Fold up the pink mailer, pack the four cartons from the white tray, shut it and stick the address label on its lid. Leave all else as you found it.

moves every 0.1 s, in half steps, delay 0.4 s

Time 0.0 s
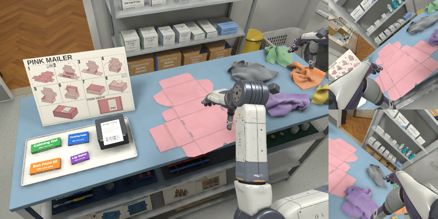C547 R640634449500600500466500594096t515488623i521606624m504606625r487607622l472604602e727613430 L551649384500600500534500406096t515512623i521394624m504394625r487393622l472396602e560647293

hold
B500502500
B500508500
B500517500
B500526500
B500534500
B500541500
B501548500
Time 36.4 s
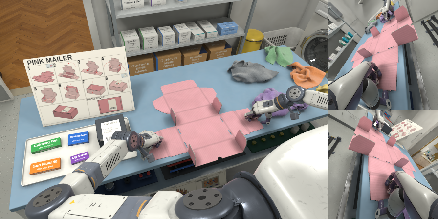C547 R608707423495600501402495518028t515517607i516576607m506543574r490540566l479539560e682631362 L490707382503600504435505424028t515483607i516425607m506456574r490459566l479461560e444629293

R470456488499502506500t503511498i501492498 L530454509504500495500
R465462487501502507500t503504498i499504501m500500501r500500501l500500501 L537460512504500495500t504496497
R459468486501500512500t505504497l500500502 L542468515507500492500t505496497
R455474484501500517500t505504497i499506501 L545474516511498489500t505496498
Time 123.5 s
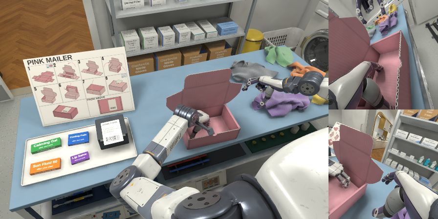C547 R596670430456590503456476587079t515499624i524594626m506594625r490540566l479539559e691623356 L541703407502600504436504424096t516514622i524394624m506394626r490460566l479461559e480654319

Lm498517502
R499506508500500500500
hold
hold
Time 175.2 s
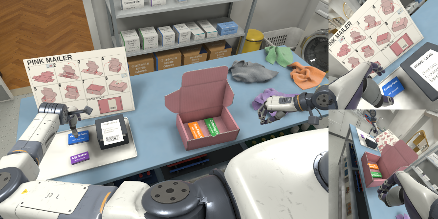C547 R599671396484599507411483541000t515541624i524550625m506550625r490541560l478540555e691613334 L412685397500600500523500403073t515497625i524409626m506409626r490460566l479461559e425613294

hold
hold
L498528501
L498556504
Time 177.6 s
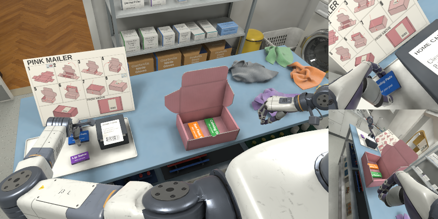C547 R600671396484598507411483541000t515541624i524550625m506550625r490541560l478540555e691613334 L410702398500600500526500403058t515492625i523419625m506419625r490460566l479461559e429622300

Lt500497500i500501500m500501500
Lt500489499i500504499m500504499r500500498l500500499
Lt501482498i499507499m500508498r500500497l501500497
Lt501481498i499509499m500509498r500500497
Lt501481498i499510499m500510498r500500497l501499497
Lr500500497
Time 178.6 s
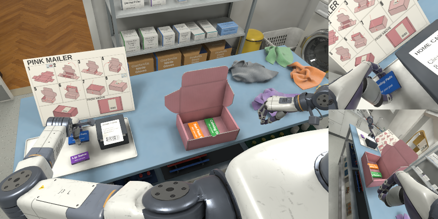C547 R600671396484599507411483541000t515541624i524550625m506550625r490541560l478540555e691613334 L410702398500600501526501404050t515488624i524424626m506424625r490460562l479460556e429622300

L499456498
L498420501
L508400501500504500500r500499499l500499499e480454478
L539402498500518500500e480452475
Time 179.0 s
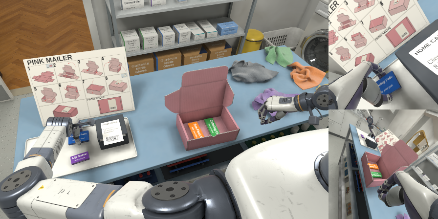C547 R599671396484599507411483541000t515541624i524550625m506550625r490541560l478540555e691613334 L410702397500600500526500403050t515488624i524424626m507424625r490459558l479460553e429622299

L575420495499534498500
L605444492499548498500
L624462490499556498500
L634482490499560498500
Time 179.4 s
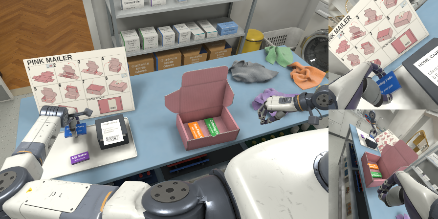C547 R599671396484599507411483541000t515541624i524550625m506550625r490541560l478540555e691613334 L411686397500600500524500403049t515488624i524424626m507424625r490458556l478459552e426615296

L639492490500562500500
L638500489500562500500
L642502491499564498500e509512531
L639502490499564498500
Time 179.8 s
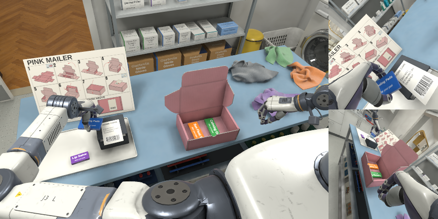C547 R599671396484599507411483541000t515541624i524550625m506550625r490541560l478540555e691612334 L433675396500600500490500400049t515488624i524424626m507424625r490458556l478458551e423610292

L638500492499562498500
L638500489499562498500
L639500490500562497500
L636502498499556498500e538524575
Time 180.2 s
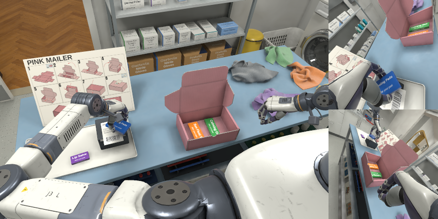C547 R599672396484599507411483541000t515541624i524550625m506550625r490541560l478540555e691613334 L461675393499600500449499414049t515488624i524424626m507424625r490458556l478458551e425612295

L636502508499550498500e549524586
L631502528500538500500e561522595
L626506541500526500500e571522594
L625508550500520500500
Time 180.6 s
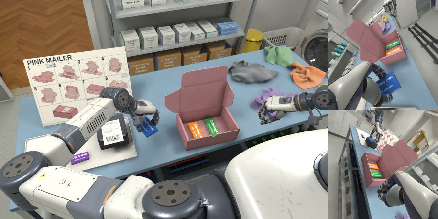C547 R599671396484599507411483541000t515541624i524550625m506550625r490541560l478540555e691613334 L489675391500600500417500444049t515488624i524424626m507424625r490458556l478458551e429617306

L620512546500518500500
L608518538502512499500
L591524528502506499500
L552518515
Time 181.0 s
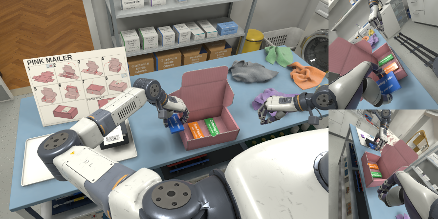C547 R599672396484599507411483541000t515541624i524550625m506550625r490541560l478540555e691613334 L516676397499600500406499467049t515488624i524424626m507424625r490458556l478458551e441622325

hold
L498500501
hold
hold
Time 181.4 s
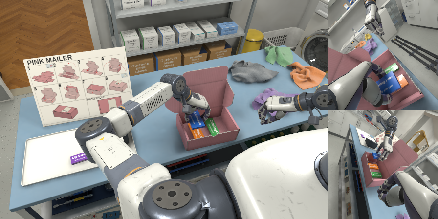C547 R600672396484599507411483541000t515541624i524550625m506550625r490541560l478540555e691613334 L536680405500600500403500474049t515488624i524424626m507424625r490458556l478458551e458626339

L500534500
L500566500e514526495
L499580498e516528495
L500568500
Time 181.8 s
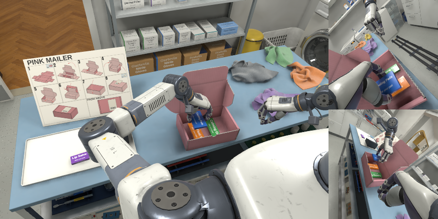C547 R599671396484599507411483541000t515541624i524550625m506550625r490541560l478540555e691613334 L537680405500600500404500474049t515488624i524424626m507424625r490458556l478458551e460627340

L502556499
L502542499
L500522500
Lt502481498r499499499
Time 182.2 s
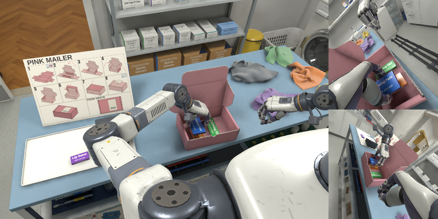C547 R599671396484599507411483541000t515541624i524550625m506550625r490541560l478540555e691613334 L537692405500600500404500474049t515488624i524424626m507424625r490458556l478458551e462631340

hold
hold
Lt501490499i500505499m500505499
Lt499500500i500501500m500501500
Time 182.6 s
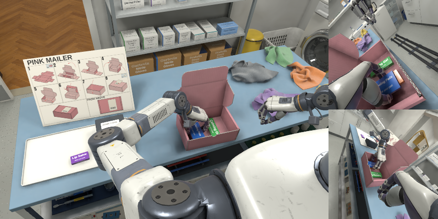C547 R599671396484599507411483541000t515541624i524550625m506550625r490541560l478540555e691613334 L537699405500600500404500474049t515488624i524424626m507424625r490458556l478458551e464635339

Lt500502500i500498500m500498500r501500500
Lt500504500i500496500m500496500
Lt500509500i500487500m500487500r500502502l500500501
Lt500510500i500485500m500486500r500503503l500500503
Lt500504500i500490500m500490500r500501506l500501504
Li500497500m500497500r500501505l501503504
L501486502l501502504
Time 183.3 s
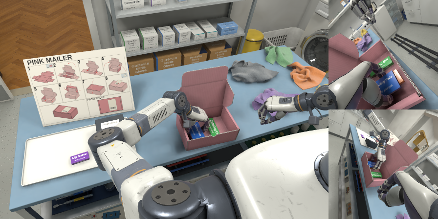C547 R599672396484599507411483541000t515541624i524550625m506550625r490541560l478540555e691613334 L537699405500600500404500474057t515492624i524420626m507420625r490457556l478458551e464635339

L501464502i500501500r500500502
L497438500r500500502
L490420497r500500502l500500502
L474416492r500500502
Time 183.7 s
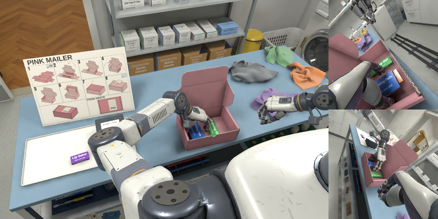C547 R599671396484599507411483541000t515541624i524550625m506550625r490541560l478540555e691613334 L537699405500600500404500474075t515499625i524408626m507408625r490460562l478461556e464635339

L455416487e450456488
L423438476498496501500r500500501e435464465
L395468463497488500500e420474436
L375490450499482498500e411482412
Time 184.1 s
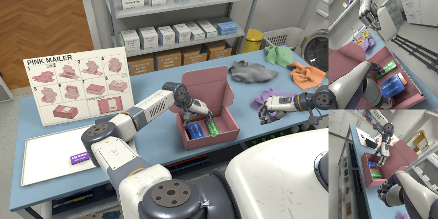C547 R599671396484599507411483541000t515541624i524550625m506550625r490541560l478540555e691613334 L536686405500600501404500474075t515498625i524409626m507409625r490460565l478461559e461630339

L370496447500478500500e415482401
L369496450500470500500e423476398
L370498457498458501500e432470393
L371500464498446501500e442466393
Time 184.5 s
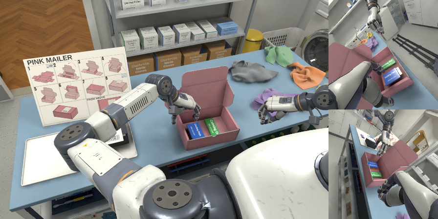C547 R600671396484598507411483541000t515541624i524550625m506550625r490541560l478540555e692612334 L519675399500600500405500468075t515498625i524409626m507409625r490460566l478461560e448623332

L367500466500434500500e451462391
L365502466500428500500e460458397
L363500467500428500500
L363500467500428500500
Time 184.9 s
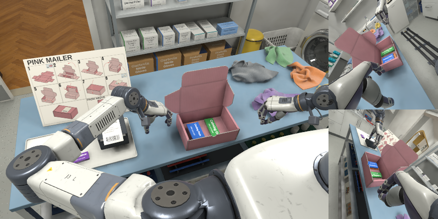C547 R599671396484598507411483541000t515541624i524550625m506550625r490541560l478540555e691613334 L492675389500600500416500446075t515498625i524409626m507409625r490460566l478461560e432618311

L368500471500428500500
L367500469500426500500
L366500468500426500500
L375510470498432501500
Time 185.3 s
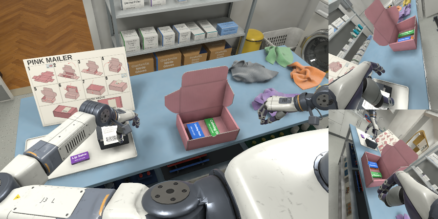C547 R599671396484598507411483541000t515541624i524550625m506550625r490541560l478540555e691613334 L464675382500600500452500412075t515498625i524409626m507409625r490460566l478461560e423610290

L393524477498442501500
L414538481500454500500
L433542486501464502500
L453538488500474500500
